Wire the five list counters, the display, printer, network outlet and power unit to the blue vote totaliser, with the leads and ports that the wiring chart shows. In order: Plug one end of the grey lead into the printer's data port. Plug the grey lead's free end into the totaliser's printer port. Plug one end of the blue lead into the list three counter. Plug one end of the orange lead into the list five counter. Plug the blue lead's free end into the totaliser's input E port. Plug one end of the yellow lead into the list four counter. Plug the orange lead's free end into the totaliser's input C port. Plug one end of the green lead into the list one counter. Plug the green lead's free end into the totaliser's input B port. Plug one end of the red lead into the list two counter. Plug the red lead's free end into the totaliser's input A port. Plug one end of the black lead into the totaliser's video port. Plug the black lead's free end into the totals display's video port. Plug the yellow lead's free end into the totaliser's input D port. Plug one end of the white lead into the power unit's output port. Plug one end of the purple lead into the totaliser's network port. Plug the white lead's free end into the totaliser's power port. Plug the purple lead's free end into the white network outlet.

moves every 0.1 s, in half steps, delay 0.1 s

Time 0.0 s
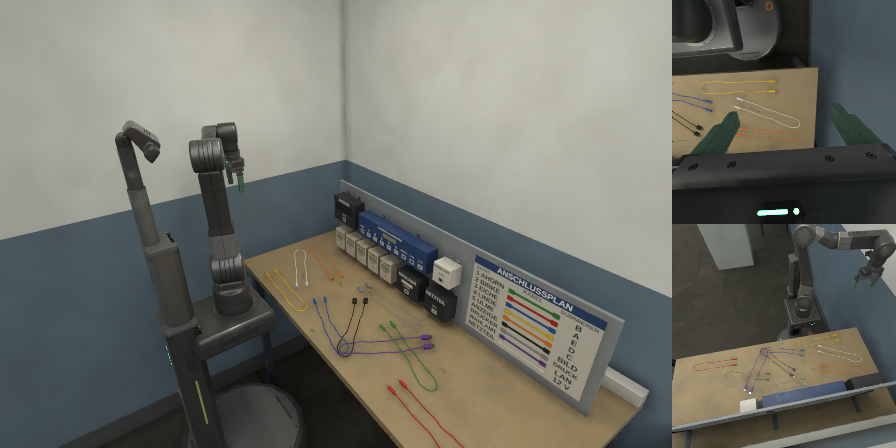C527 R396653643500600500444500583110e401590551

hold
R501500498 B496496500
B486488500
R500498494 B475478500
B469471500
B469471500
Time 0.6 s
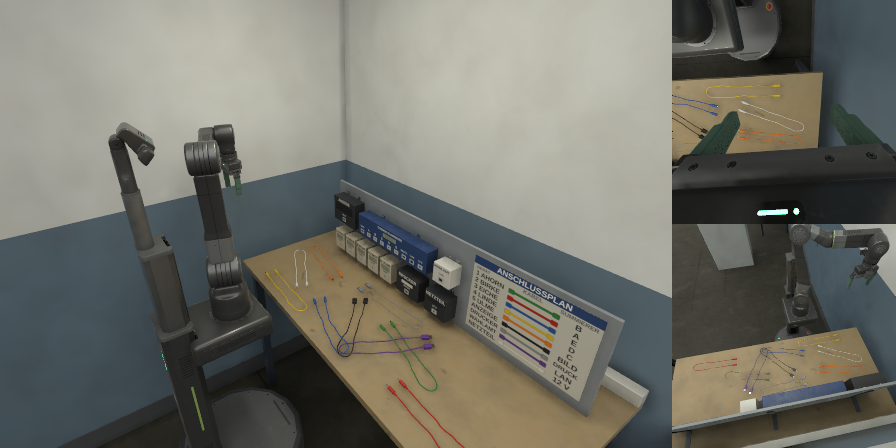C527 R393653634500600500444500583110e399590543

B476478500
B488490500
hold
hold
hold
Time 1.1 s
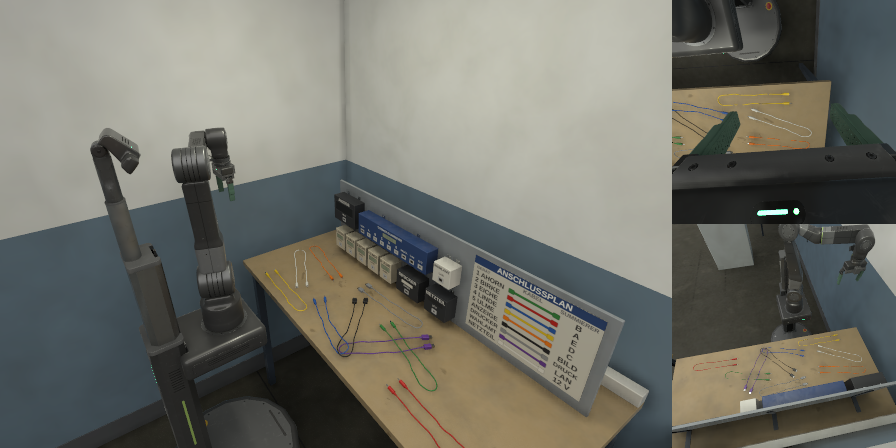C527 R391653623500600500444500583110e396590530

hold
hold
hold
hold
R520510499501500498460
R539520498504500495460
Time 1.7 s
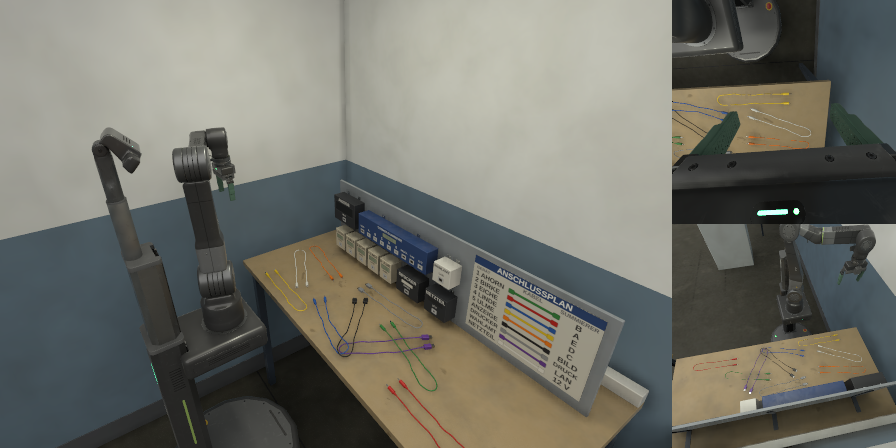C527 R391653623500600500444500583110e396590530

R565534498505500493460
R585546497506502490460
R597554500509502488460
R603554500510500487476
R606556499510500487500
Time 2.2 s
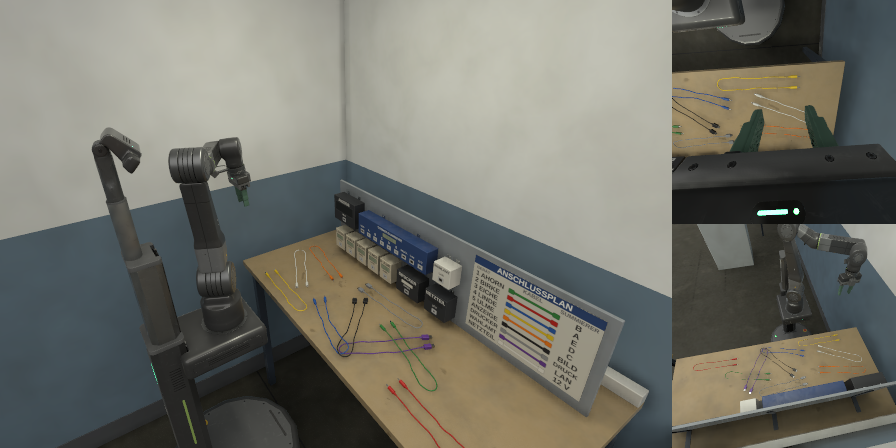C527 R409664622507600505444500583038e395590529

R606558499510502487500
R607558497510502487500
R604556498508500486500
R604556498508500486500
R606556499510502487500
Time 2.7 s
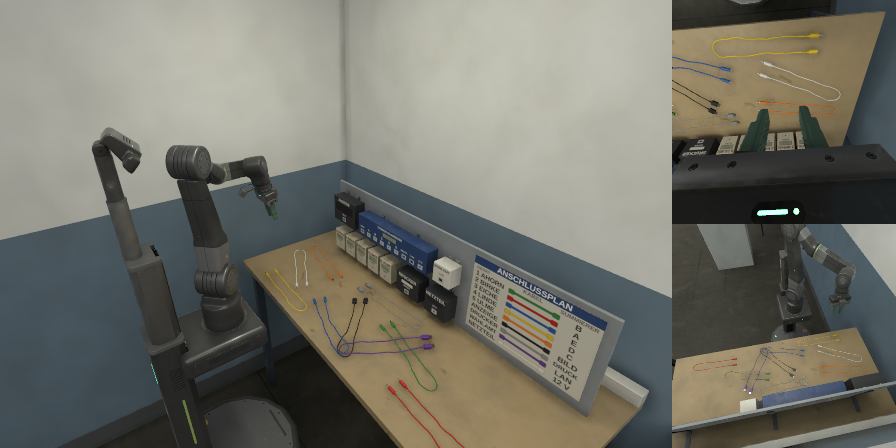C527 R441681621520597513445500583035e393589538

R606556499510502485500
R606556499508502484500
R604556498508502486500
R604556498510500487500
R600554498510500487500
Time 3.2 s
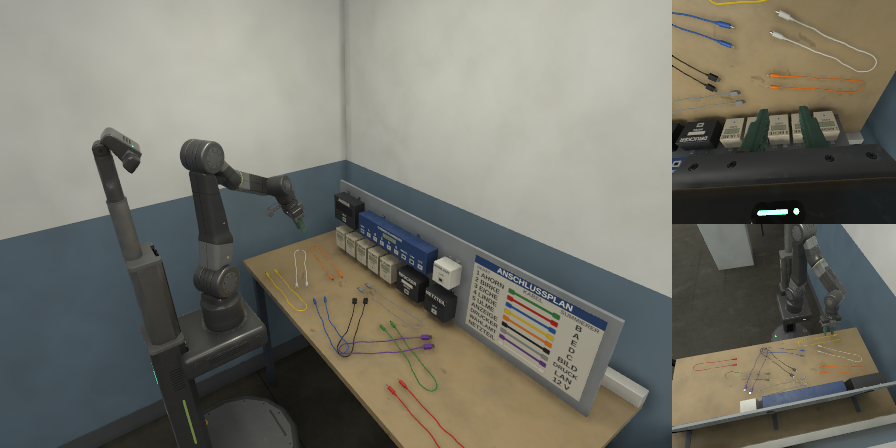C527 R470697620532593521446500584035e402591554

R591548497507502488500
R567536499506502490500
R543522500
R520510497501500496500
hold
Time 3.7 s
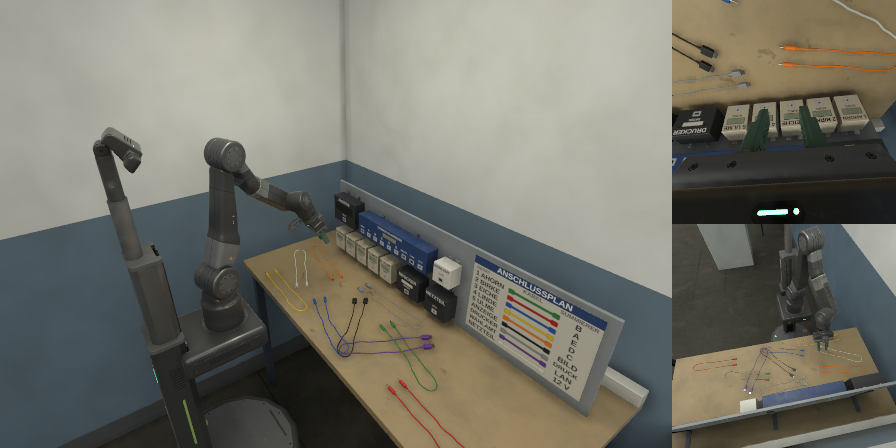C527 R489707620539589525446500584035e412594563

hold
hold
hold
R512510498500490500500
R525522497500478500500
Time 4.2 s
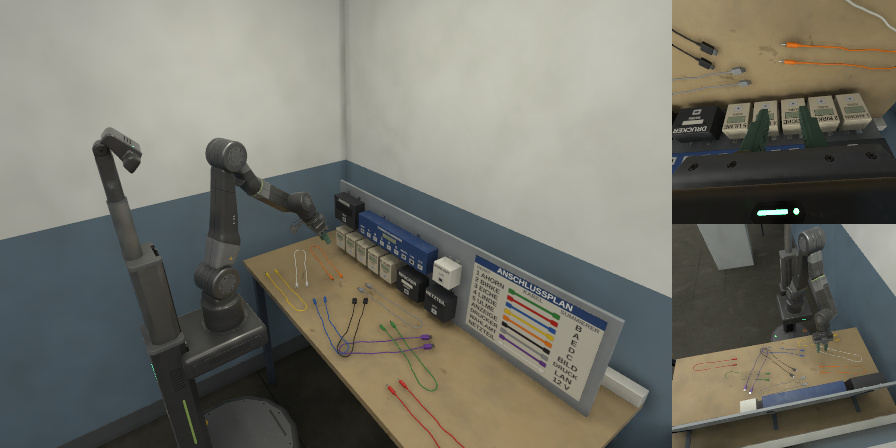C527 R489707619539588525446500584035e412594563

R539534494499468502500
R546542492497460501500
R553548491497454503500
R556552490497448503500
R562556490497444501500
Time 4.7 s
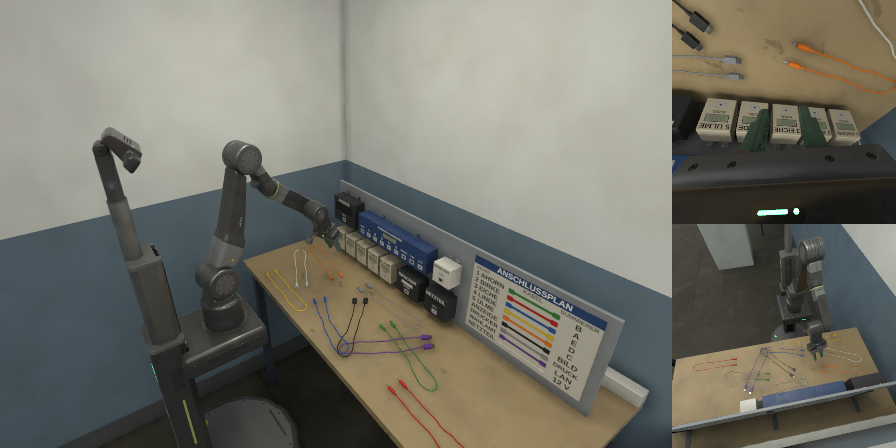C527 R500718618528590535422500563035e426598568

R567562488496438500500
R570566487496434500500
R572568486496434500500
R572566486496436499500
R565560487496440499500
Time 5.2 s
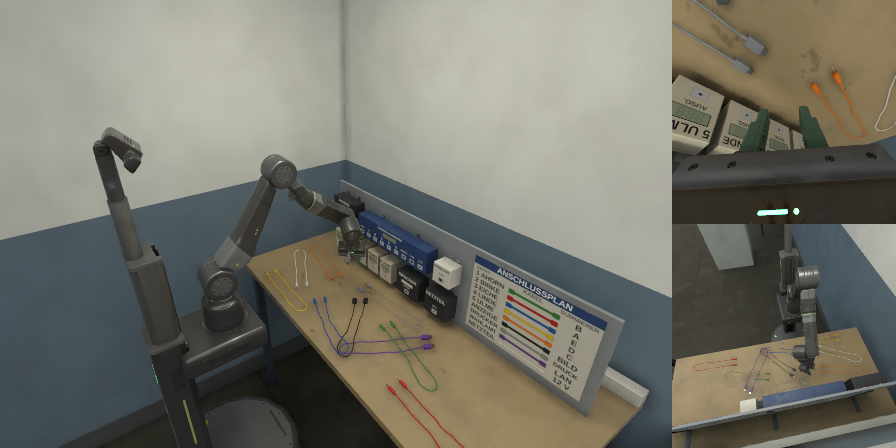C527 R519736614503591541400500509035e455614573

R556552490496448499500
R542538493497462497500
R526524495499476497500
R510510497498488499500
R501502498
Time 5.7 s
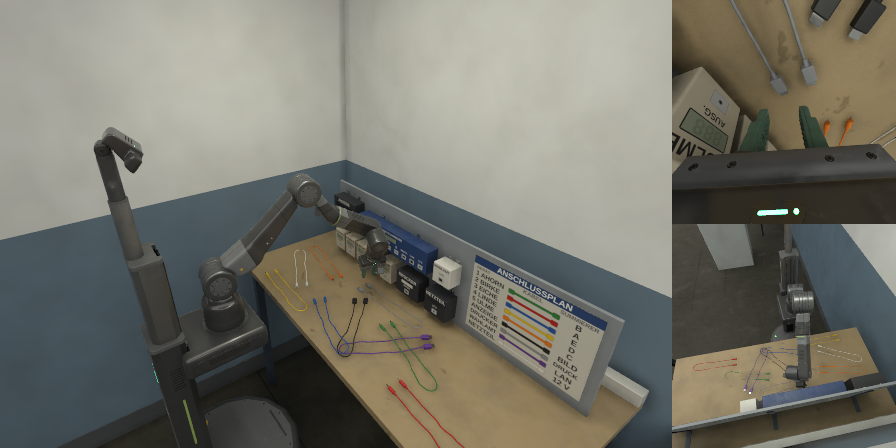C527 R533749612487592536406500467035e472632576

hold
hold
hold
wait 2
R496496500
hold
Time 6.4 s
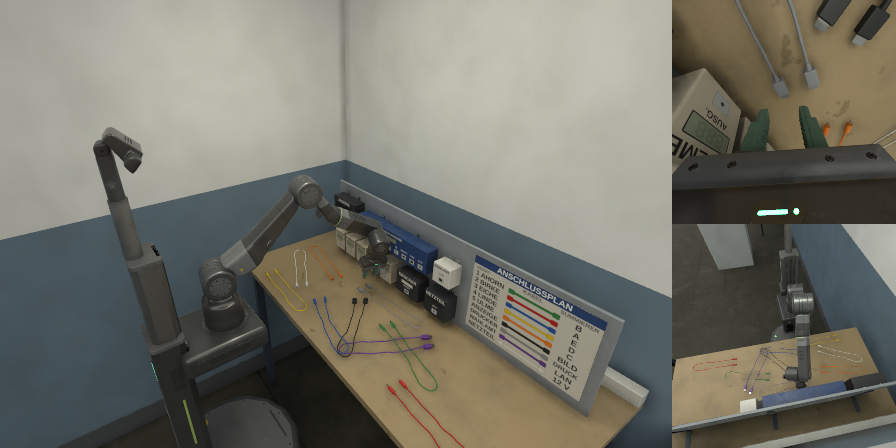C527 R534749611487593535406500465035e473633576

hold
R500502500
R502516501
R502532501
R503544499
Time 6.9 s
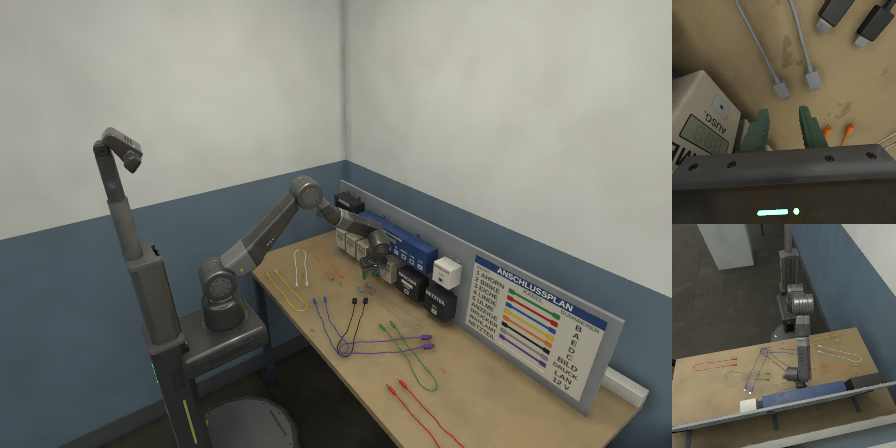C527 R534751612487593535406500465035e473633576

R503550499501498498500
R500542500
R500530500500500500500
R498516499
hold
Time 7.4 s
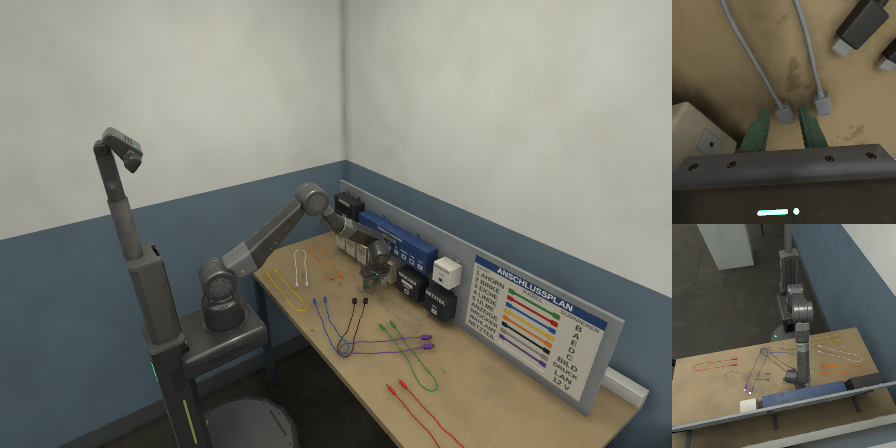C527 R535763612487593535406500465035e478641578

hold
hold
R498498499500500500465
hold
hold
hold
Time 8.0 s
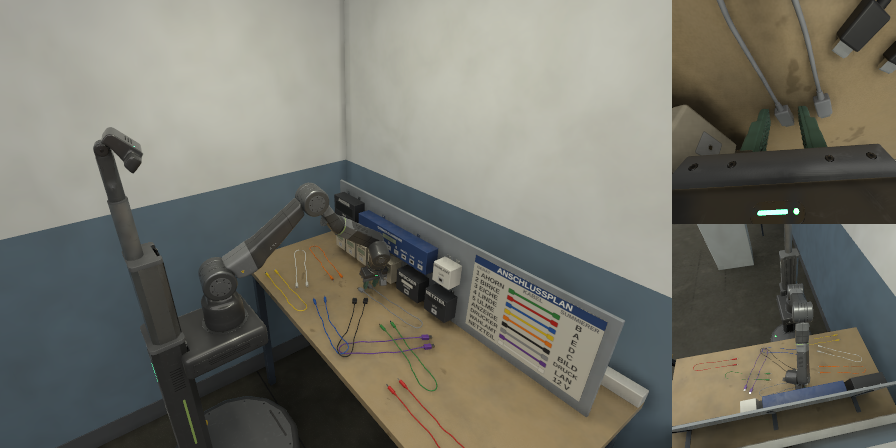C527 R535763612487593535406500465023e478641578

R498496499
R496480499
R494460498
R493432495
R491410490500504500500
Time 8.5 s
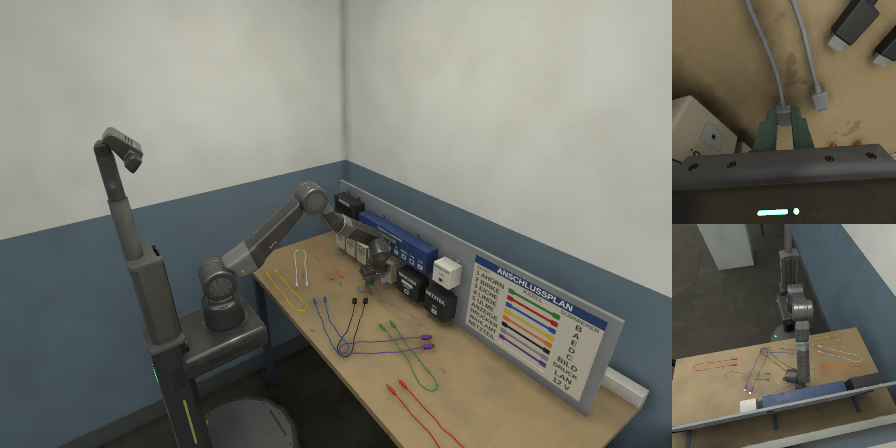C527 R534757611487593535406500465015e475635576

R494396483500512500500
R499392476500520500500
R505404472500528500500
R508416469500534500500
R509424467499536502500
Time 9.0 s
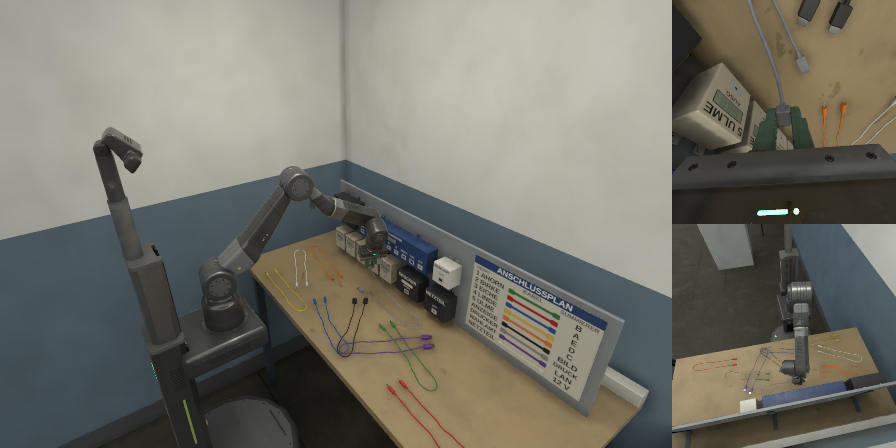C527 R534730605494593537402501483015e462619568

R511428468500536500500
R511436468500534500500
R513444467500534500500
R515458467500536500500
R515474467500536500500
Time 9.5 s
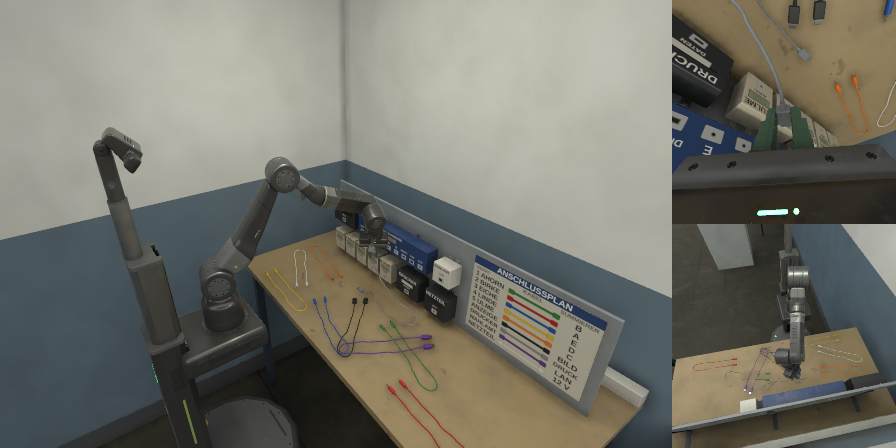C527 R537713597505593538401500514015e455611562

R515494467500536500500
R518512466500536500500
R522528466500536500500
R524542466500536500500
R524556466500534500500
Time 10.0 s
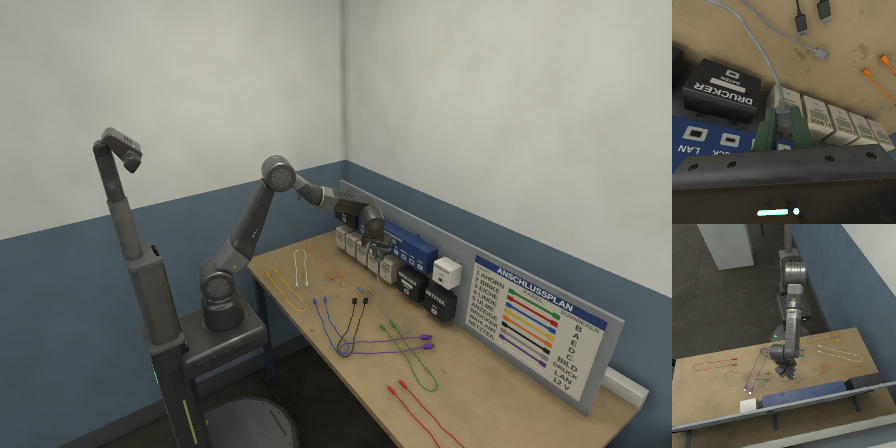C527 R543713587517593534412499547015e454610559

R524562466499534497500
R522564466499536497500
R523566468500536500500
R526570472500534500500
R532572478500530500500
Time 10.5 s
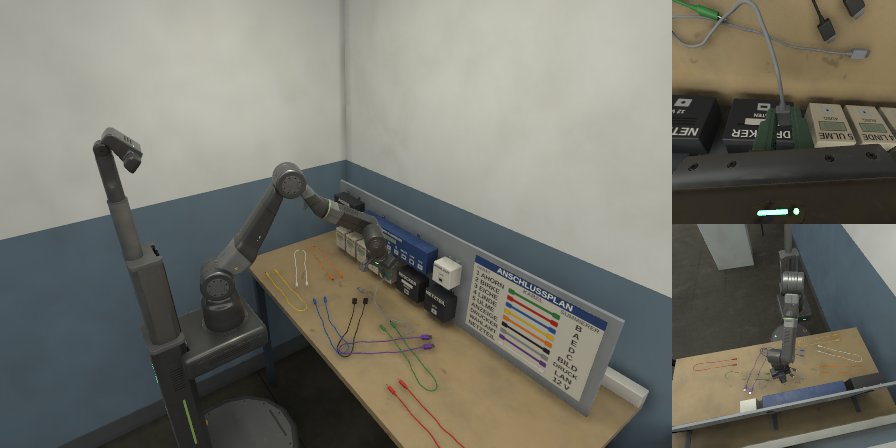C527 R551733577528593525435499576016e465619560

R535570494499522497500
R535564509499512497500
R528548515
R519532512
R508514507
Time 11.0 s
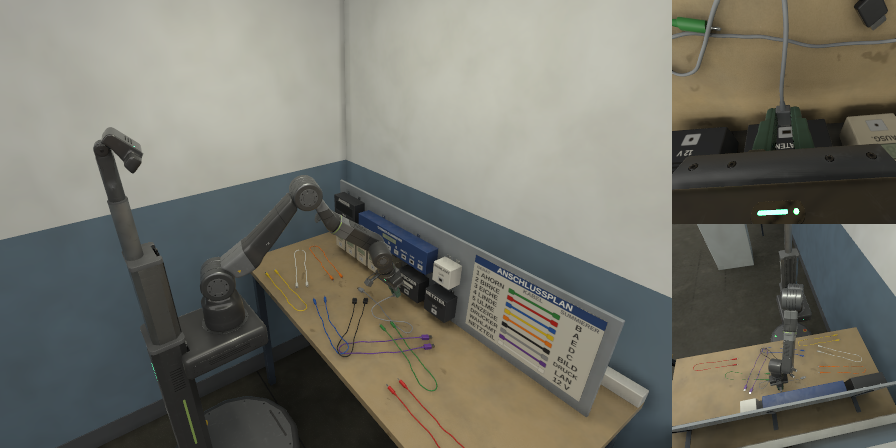C527 R560749577532592521446500584016e475629563

hold
hold
hold
R506498507
R515496512
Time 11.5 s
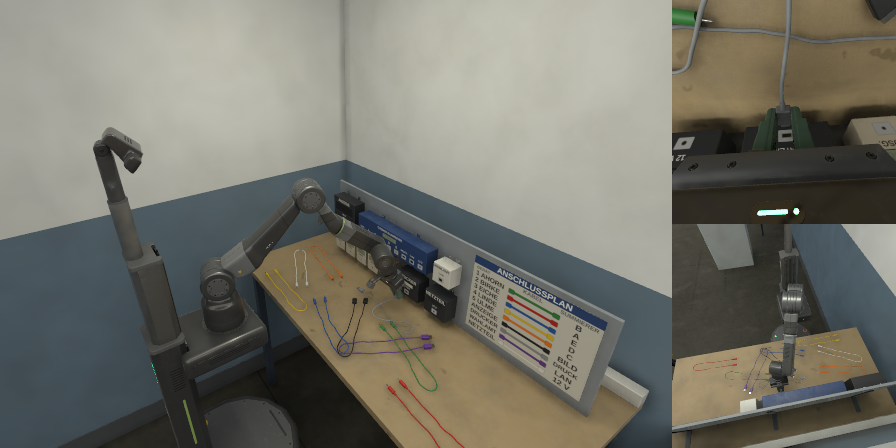C527 R561751578532592521446500584016e476631564

R518496514
R518496514500502500500
R516498513
R515498512
R515498510
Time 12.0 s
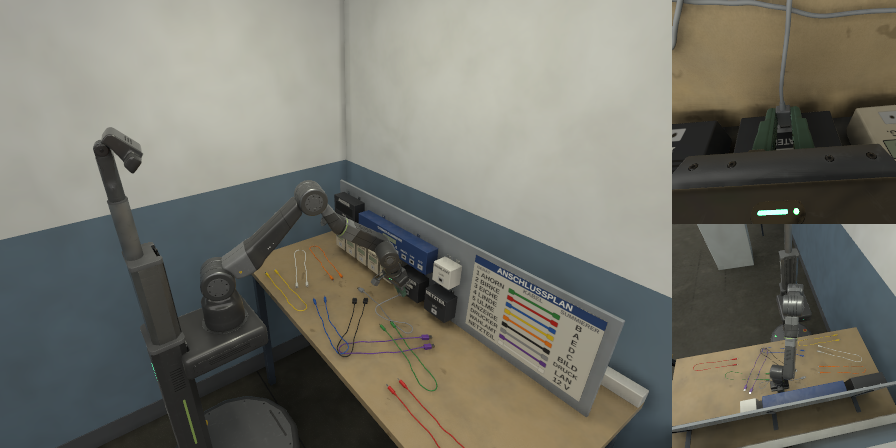C527 R566751581532593520447500585016e478635566

R518498514
R516498513
hold
hold
R501498503
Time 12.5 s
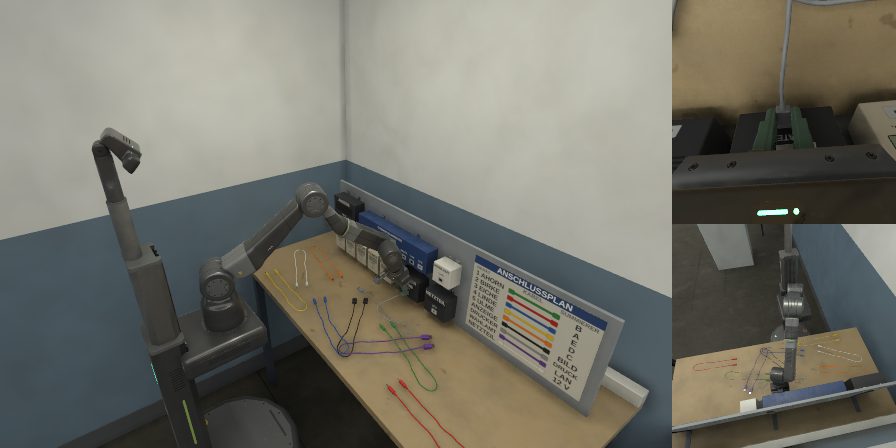C527 R568751582531593520447500585015e479636566

R496498499
R494498498
hold
hold
R494498500500498500513
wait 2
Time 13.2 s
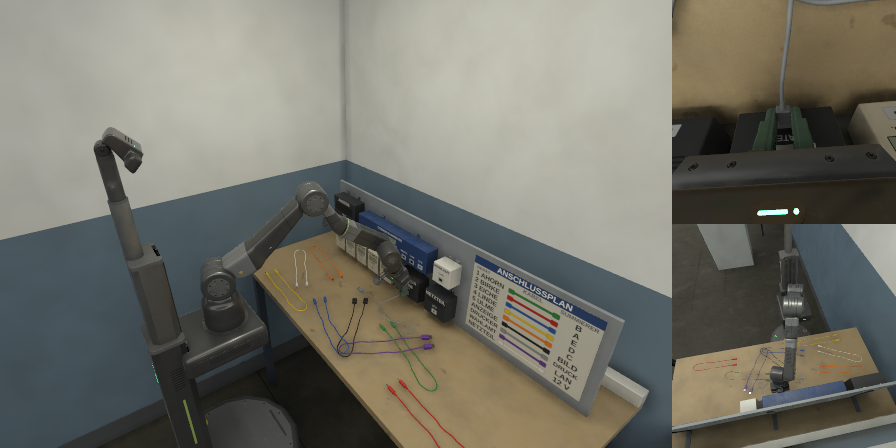C527 R568751582533592520446500584015e479635566

hold
hold
R498496499
R495488496
R488472493
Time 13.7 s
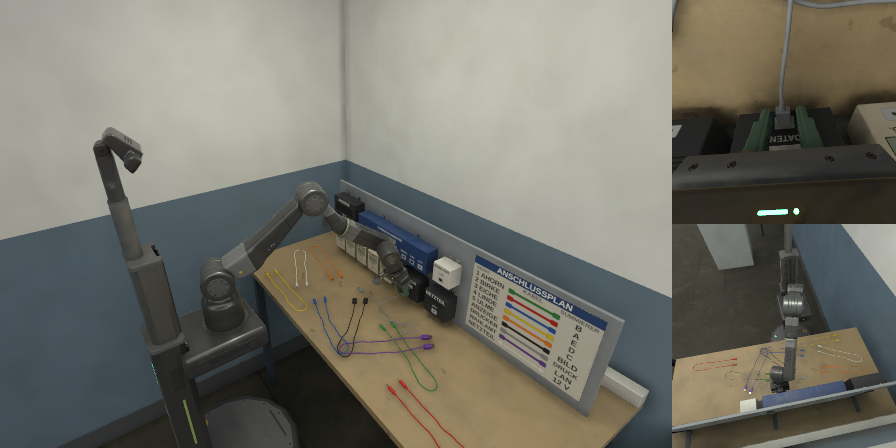C527 R567751582532592520446500584028e478635566

R471456491500492500500
R447448492500476500500
R435462507500458500500
R436490526499440502500
R441510541499430502500
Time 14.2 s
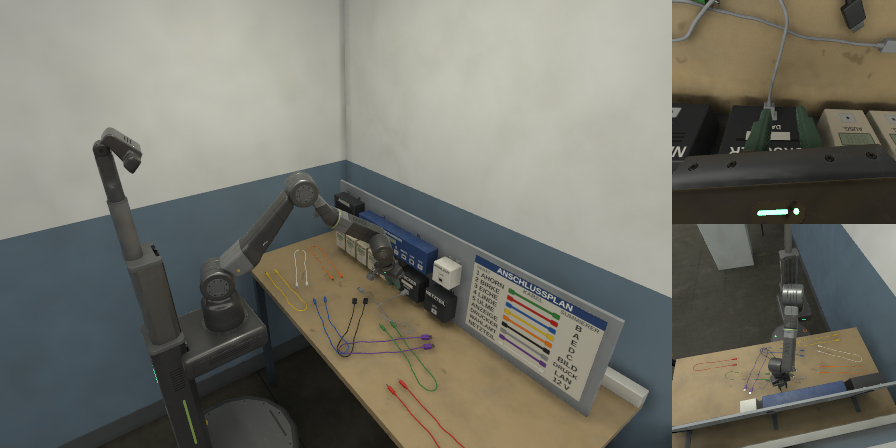C527 R556741582527592527428500569028e471625562

R442512544502426501500
R440512543502426501500
R441512541500426500500
R441514541500426500500
R439514540500426500500
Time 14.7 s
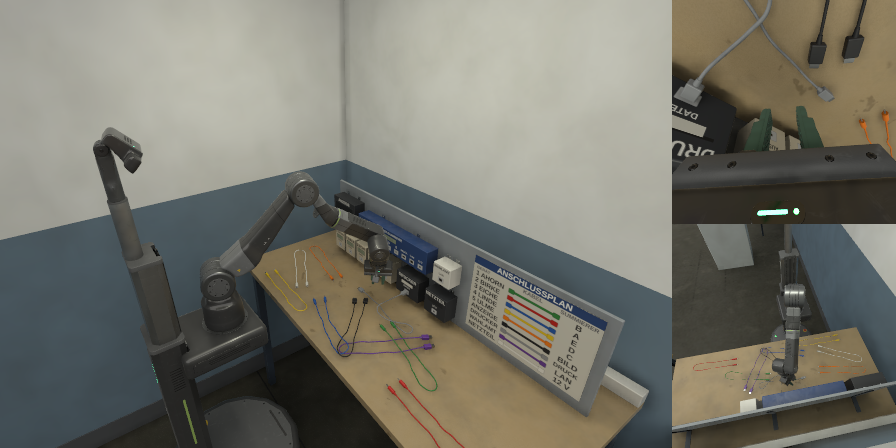C527 R540745594503593538400500506028e471626565

R441512541500430500500
R446510539500434500500
R456508530500444500500
R469506520500460500500
R480502512500478500500
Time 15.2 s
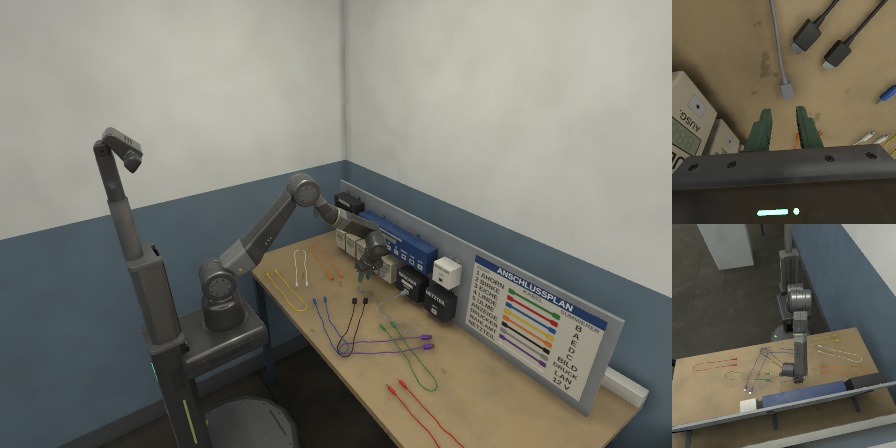C527 R527748604481593532415500448028e471629572

R490500505
hold
hold
hold
R501516498500498500500
R501534498
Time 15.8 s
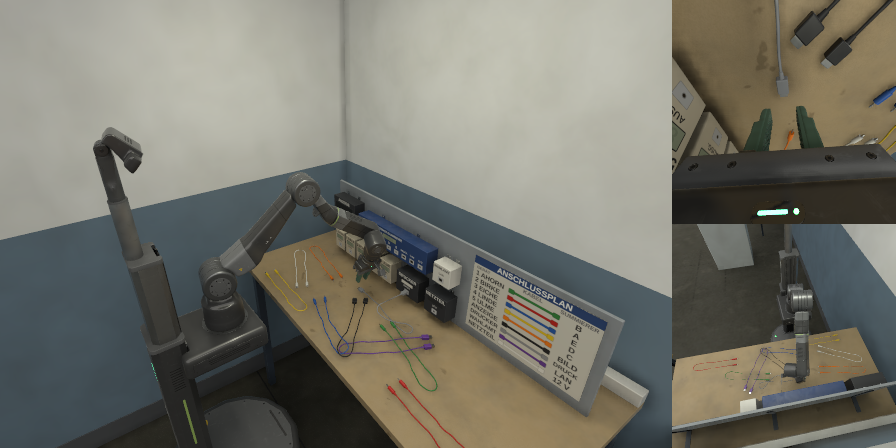C527 R525749605479593531418500443028e471630574

R501546498
R499548497500498500500
R497542497
R498530499
R497516501
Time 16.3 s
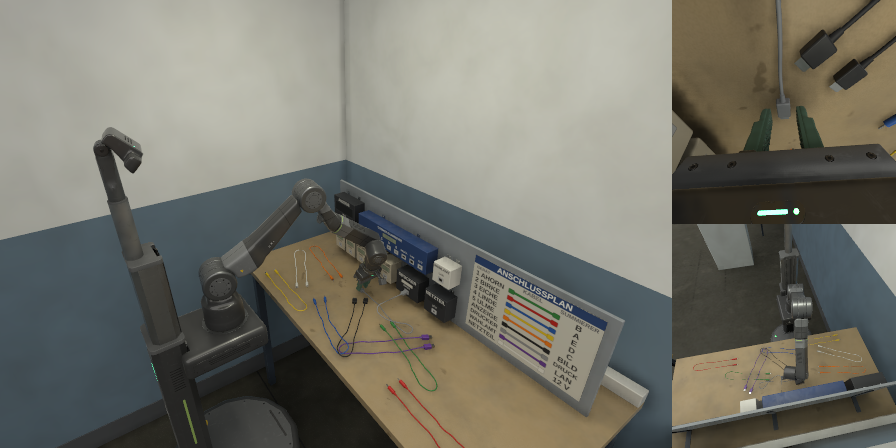C527 R525760605477593530419500441028e476637576

hold
hold
R498498499
R498498499500500500471
hold
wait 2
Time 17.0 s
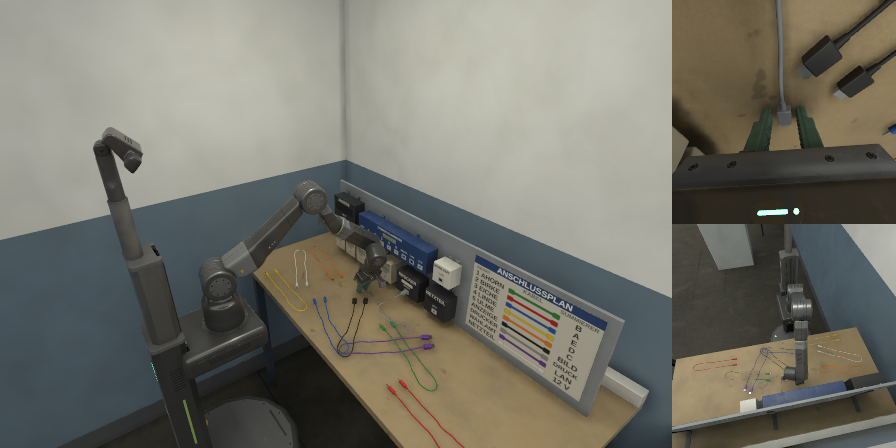C527 R525763605478593530419500441028e477638576

hold
hold
R498496499
R498480499500502500500
R501460498500504500500
R506432491500512500500
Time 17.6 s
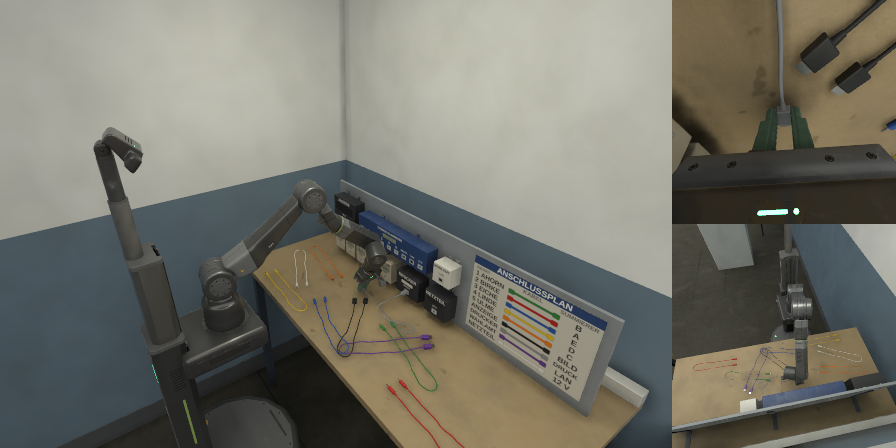C527 R526760605478593531419500442015e476637576

R512414485500524500500
R522408476500544500500
R530414469499560502500
R534424464500566500500
R536432463500568500500
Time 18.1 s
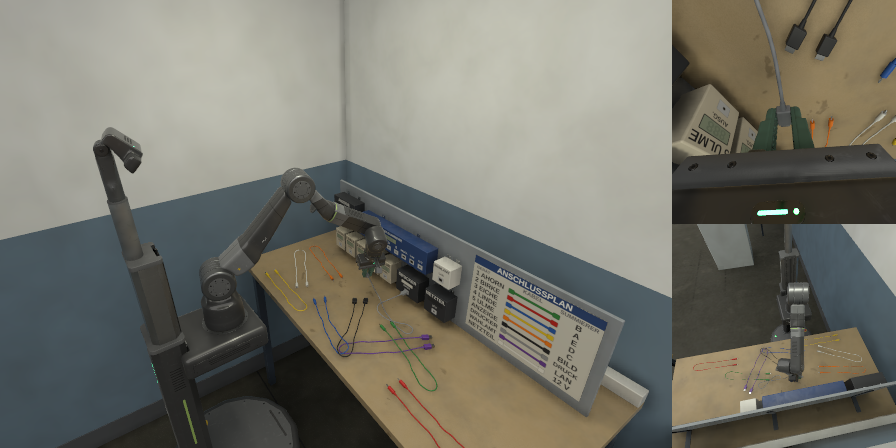C527 R532737598491593537403499477015e467623568

R536436463500570500500
R535436465500570500500
R535436465500570500500
R536436463500570500500
R536436463498568499500
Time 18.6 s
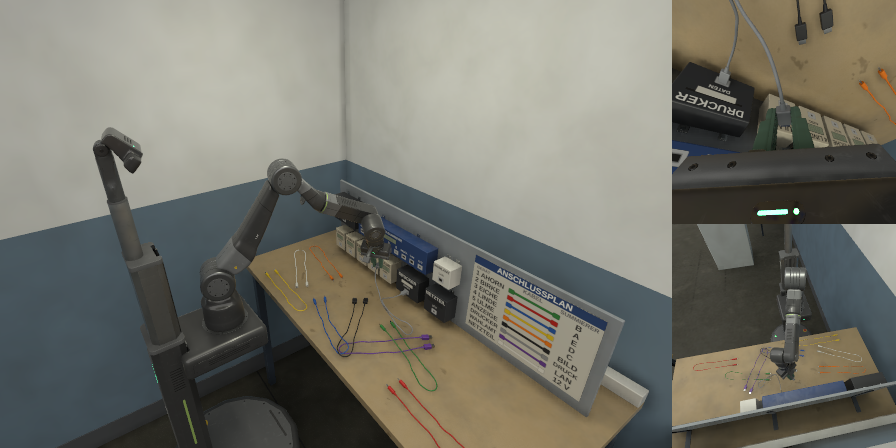C527 R542720588515592535410499543015e457612560

R537440465498568499500
R546464482500560500500
R553490497500546500500
R546512509498526499500
R529518514
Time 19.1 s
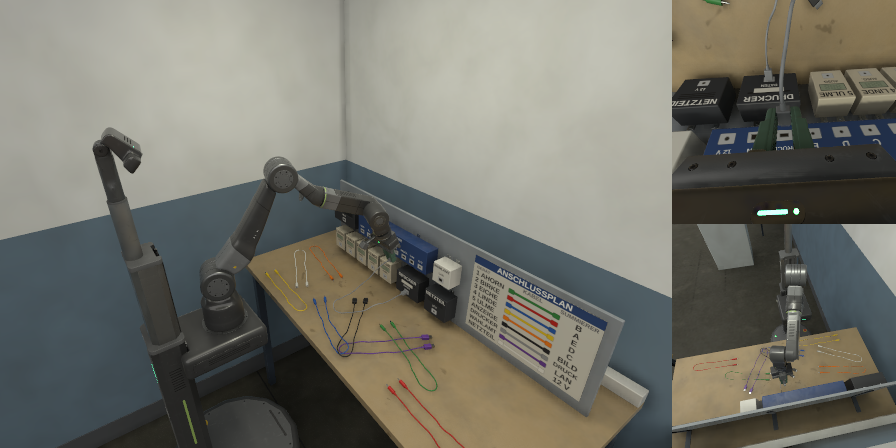C527 R555710582531593521444499583015e455610560

R512510509501502498500
hold
R496498499
hold
hold
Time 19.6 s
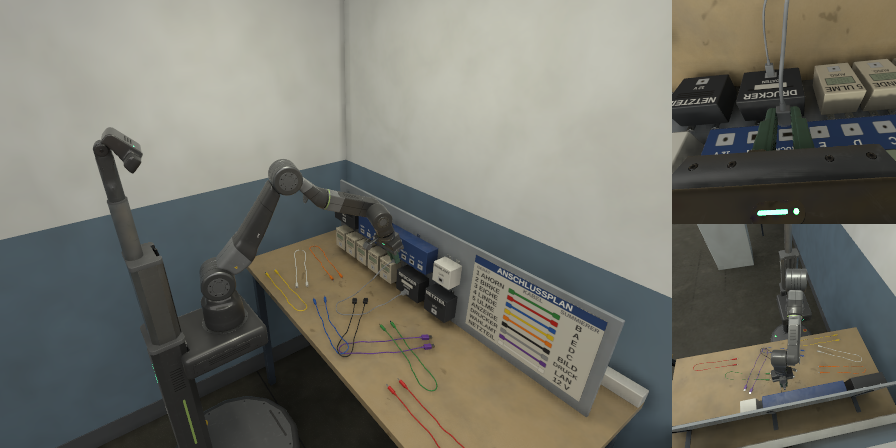C527 R558713584532593521446500584015e458613562

hold
hold
hold
R504498506
R512496513
R516496515
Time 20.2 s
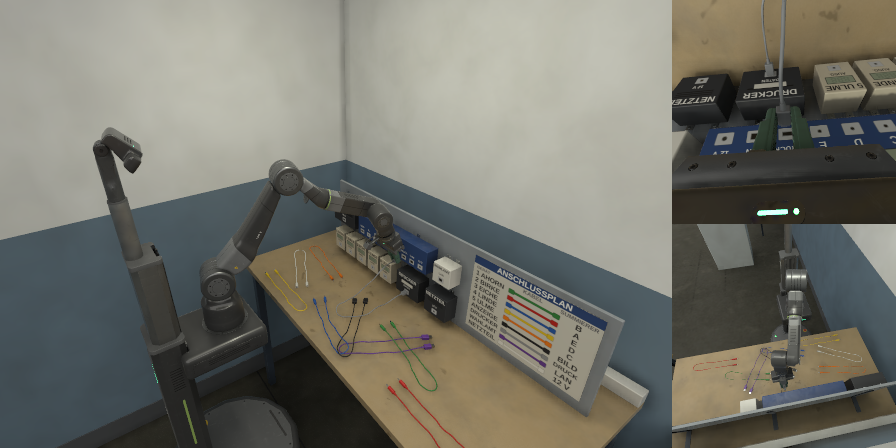C527 R559713585531593521446499584015e459614562

R516498513501500498500
R516498513
R515498512
R515498512
R516500513
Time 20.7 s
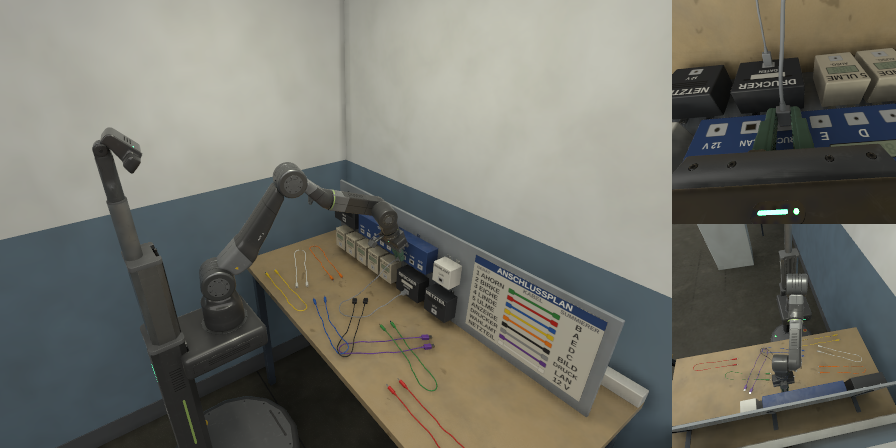C527 R563712587531593521446499584015e462617564

R516500513
hold
hold
R501500503
R494500498
hold
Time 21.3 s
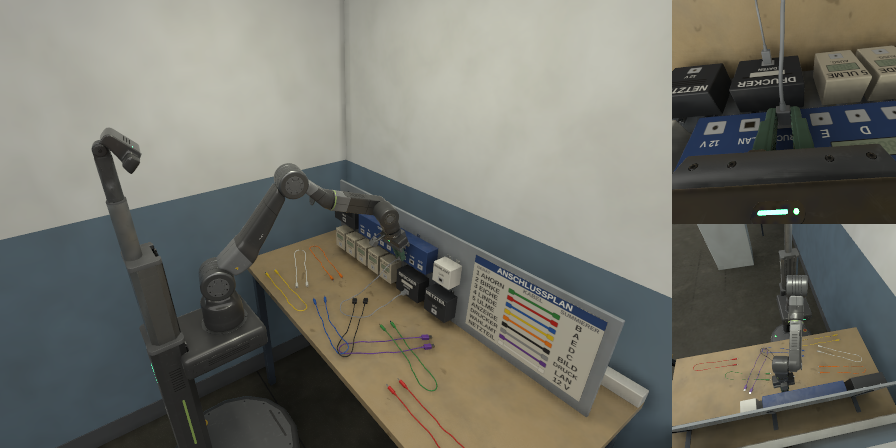C527 R564712588531593521446499584015e463618564

hold
R494498500
hold
R494498500500500500511
hold
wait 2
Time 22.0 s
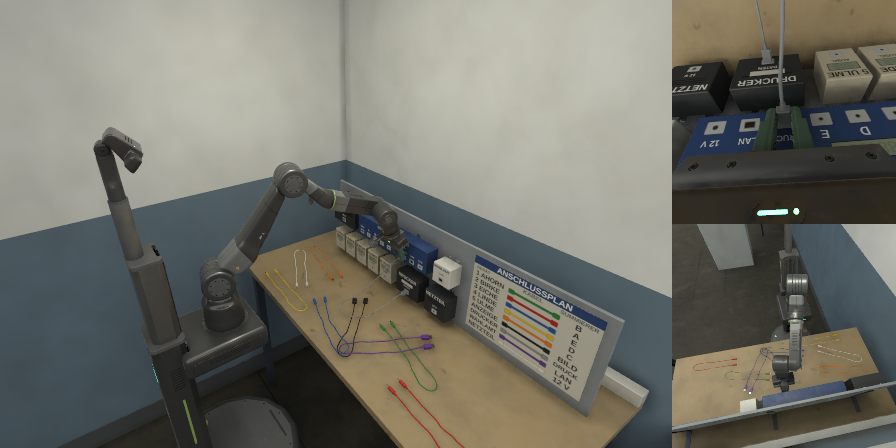C527 R564712588533592521447500584016e462617564

hold
hold
R496496499
R491482494
R480466490
R453460482500492500500
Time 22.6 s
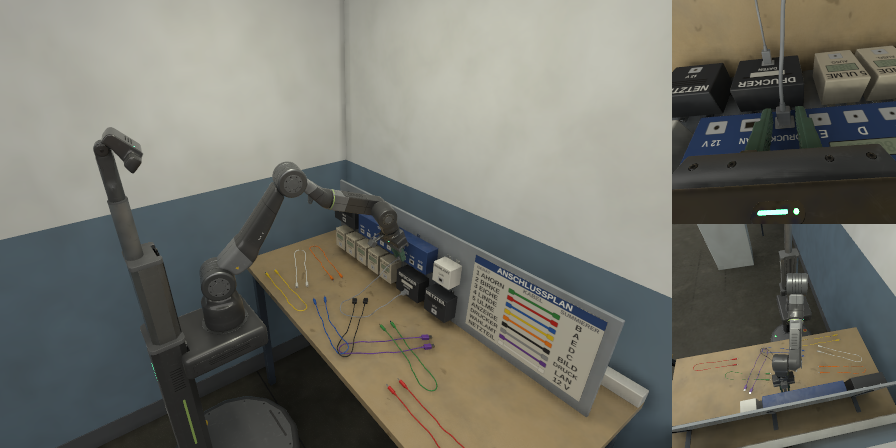C527 R563711588532592521446500584026e461616564

R429464478500484500500
R417496487500474500500
R413532498500466500500
R413548502499464502500
R413548502499464502500
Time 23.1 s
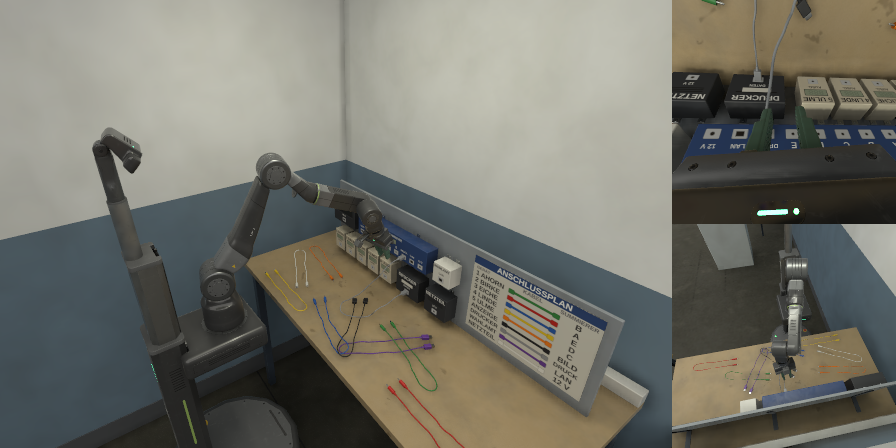C527 R544708584528592527431500573026e449606559

R413548502500462500500
R411546502500462500500
R411546502499464502500
R413546502499464502500
R413548502500462500500
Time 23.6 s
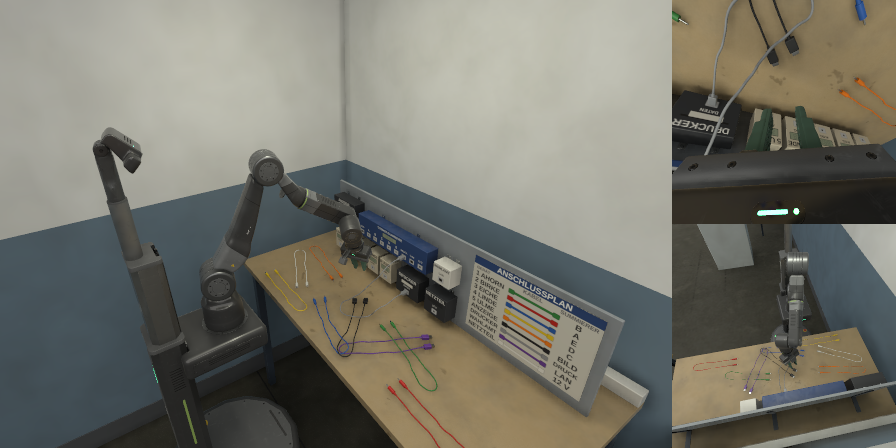C527 R518723586515592535409500541026e443603558

R414548500500462500500
R414546500500462500500
R411546502500464500500
R411548502499464502500
R414548500499462502500
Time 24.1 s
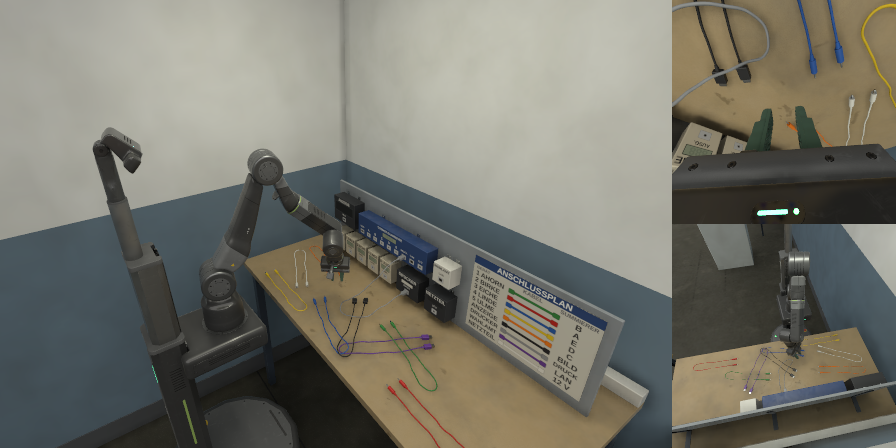C527 R497736587504592538400500510026e443603559

R420544501500464500500
R427540499500468500500
R444530500500476500500
R463518501500486500500
R479508498
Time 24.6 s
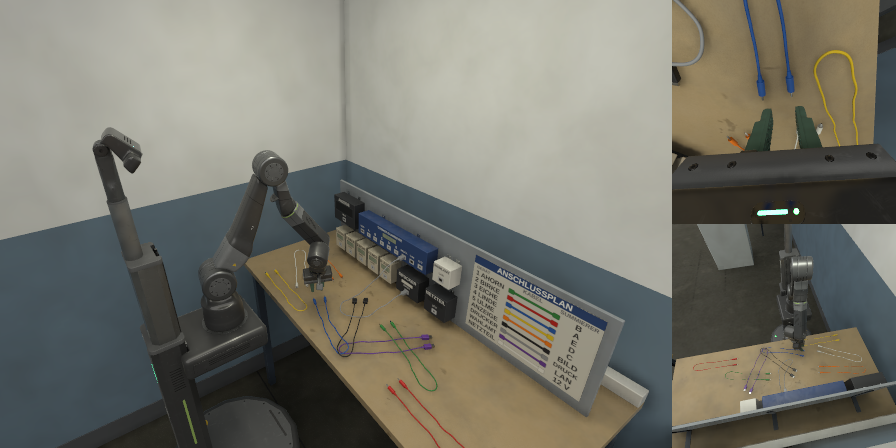C527 R476748587492593537403500478026e447606564

R492502499500498500500
hold
hold
R500516500
R500534500
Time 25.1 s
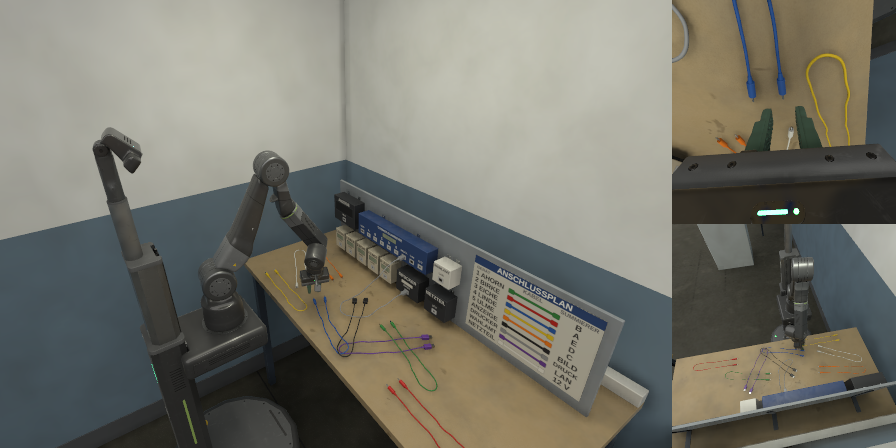C527 R474749587491593537403500476026e447606565

R503546499500498500500
R501548498
R500542500
R498530499
R496516499
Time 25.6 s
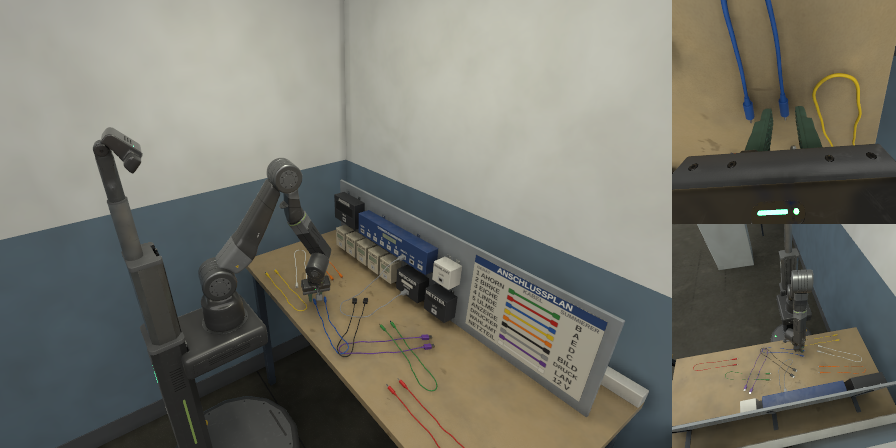C527 R475760587490593537403500475026e458615568

hold
hold
hold
R500498500500500500473
hold
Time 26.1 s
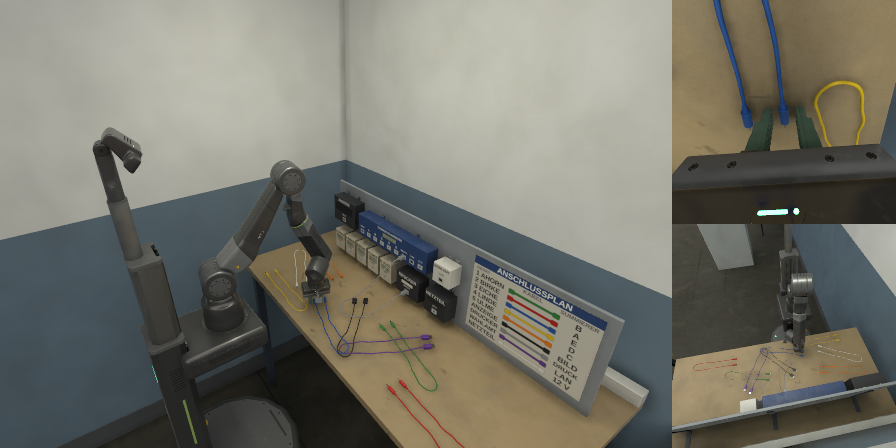C527 R475763587490593537403500475026e459617569

hold
hold
hold
hold
R498488499
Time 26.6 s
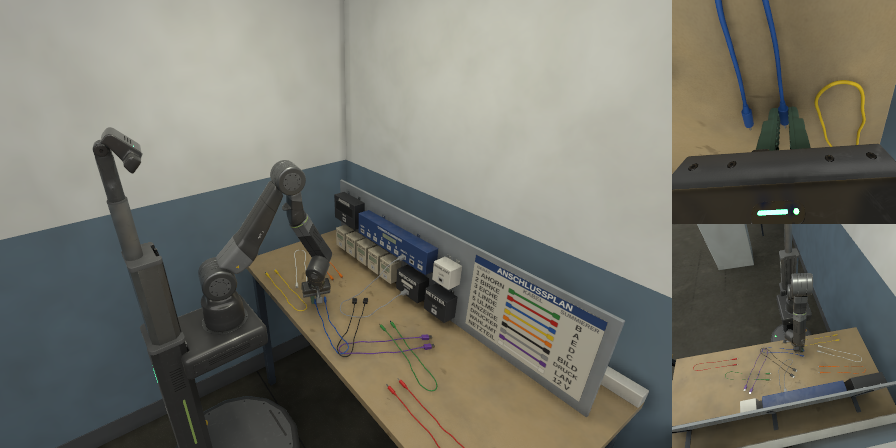C527 R475763587490593537403500475010e459617569

R498468499
R497440497
R501412492500502500500
R505396481502506501500
R513392467504508501500
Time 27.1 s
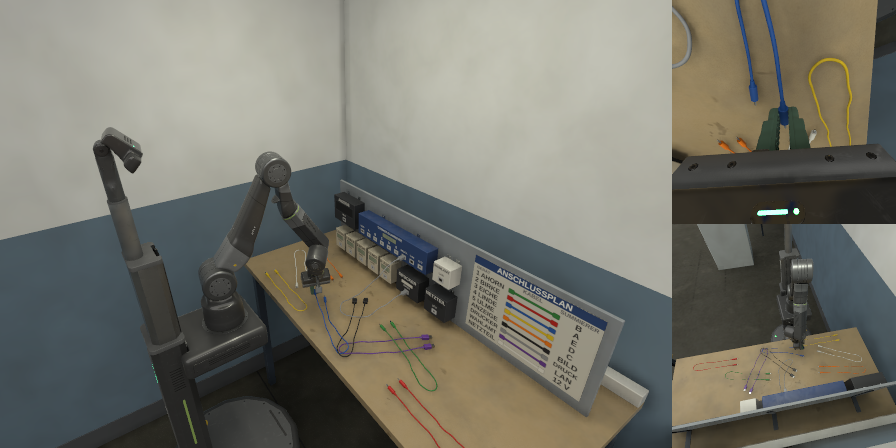C527 R475747586491593537403500477010e448607564

R521396452504512501500
R526402439506516502500
R530408430508516501500
R531410426508516501500
R531410426506518500500
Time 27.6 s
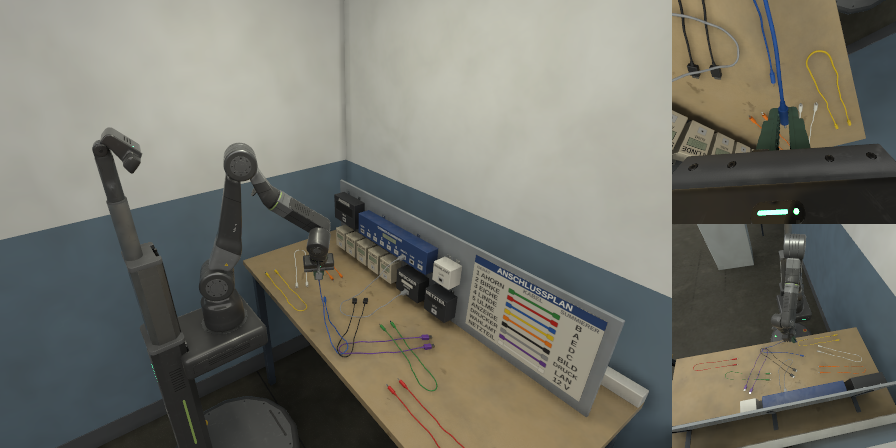C527 R482719570496590543401500490010e426595548

R530410428506518500500
R532412429508518501500
R533412427508518501500
R533412427506518500500
R531410426506518500500
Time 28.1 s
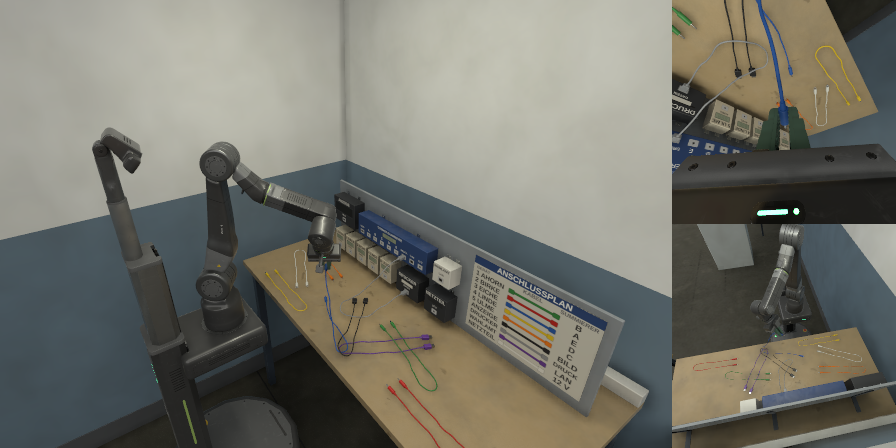C527 R491692547504586550400500509010e412591539

R530410428507518498500
R532410429507518498500
R535414434507520498500
R535420443507522498500
R534438468505526498500
